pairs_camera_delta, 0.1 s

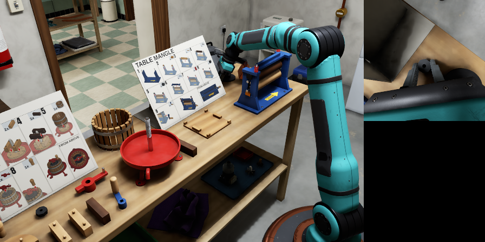R 178 -197 1640, -37 80 48, -10 -54 83, 31. Base. Camera 765, -4 -83 -55

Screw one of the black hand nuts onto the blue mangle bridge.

position x=+1 y=-3 z=-2 grip=-31 | base forward=+0 left=+0 turn_left=+0.0
